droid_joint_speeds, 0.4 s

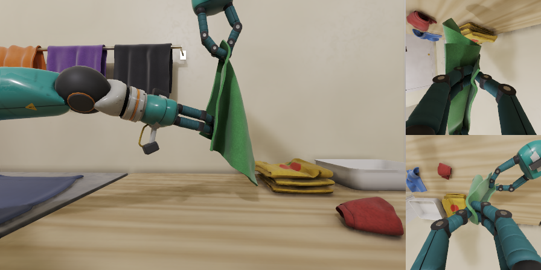R joints 156 20 -96 32 110 -112 -51, 579 0 1146, 16 -23 -96, 0 97 -24, 0, tips 0 -8 146, 12 4 147, -12 5 147. L joints 78 70 -45 123 -143 26 135, 583 44 977, 64 -74 -21, 76 65 1, 1, tips 0 10 147, 12 -8 148, -12 -9 148. Torso joints 362. Base. Head 6 0. Camera 182 9 956, 100 10 0, 10 -100 0

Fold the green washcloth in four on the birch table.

[0.00, 0.00, 0.00, 0.00, 0.00, 0.00, 0.00, 1.00, 0.000, 0.000, 0.000, 0.000, 0.000, 0.000, 0.000, 0.000, 0.000, 0.00, 0.00, 0.00, 0.00, 0.00, 0.00, 0.00, 1.00, 0.000, -0.015, -0.006, 0.000, 0.010, -0.005, 0.000, 0.008, -0.004, 0.000, 0.000, 0.000, 0.000, 0.00, 0.00]
